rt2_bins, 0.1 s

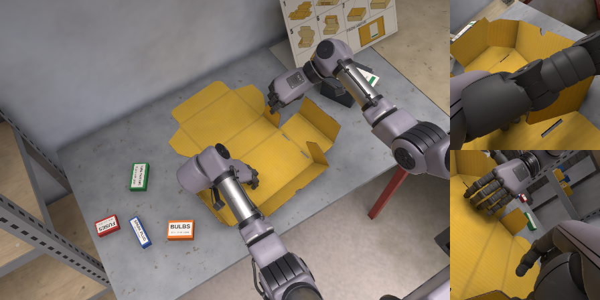R 650 -108 102, 32 22 -92, -2 97 22, 13, tips 15 27 124, 22 67 125, 5 43 74, -11 40 66, -27 38 59. L 518 109 17, -3 0 -100, -2 100 0, 58, tips 123 -11 37, 24 -85 125, 5 -83 124, -14 -81 122, -37 -92 108. Base. Camera 115 309 1028, 46 -20 -86, -52 -85 -8

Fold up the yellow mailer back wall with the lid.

0 131 128 118 125 127 127 220 128 128 128 128 128 128 128 128 128 128 128 128 128 128 128 128 128 128 128 128 128 142 128 128 128 128 128 128 128 128 128 128 128 128 128 128 128 128 128 128
